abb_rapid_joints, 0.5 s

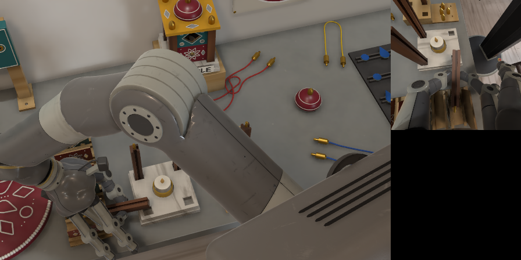R joints -29 46 11 94 -52 93 -132, 461 201 882, -26 -55 -79, -91 41 1, 12, tips 0 -19 175, 30 99 175, 0 16 177, -30 100 175. Torso joints 741. Base. Camera -81 334 1931, 50 -29 -82, -49 -87 1
MoveAbsJ [-28.6,45.6,11.1,94.0,-51.7,92.9,-131.9], vmax, fine, tool0;
g_MoveTo 11.6;
Set_thumb [0.0,-18.9,174.9];
Set_index [30.3,98.9,174.7];
Set_middle [0.0,16.0,177.2];
Set_ring [-30.3,99.8,174.5];
Set_torso [740.6];
Set_base [0.0,0.0,0.0];

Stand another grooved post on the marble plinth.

MoveAbsJ [-21.0,30.7,10.3,96.5,-35.4,97.4,-118.6], vmax, fine, tool0;
g_MoveTo 0.0;
Set_thumb [0.0,-2.7,168.1];
Set_index [30.3,94.9,176.0];
Set_middle [0.0,-8.8,165.3];
Set_ring [-30.3,95.0,176.2];
Set_base [0.1,0.0,0.0];
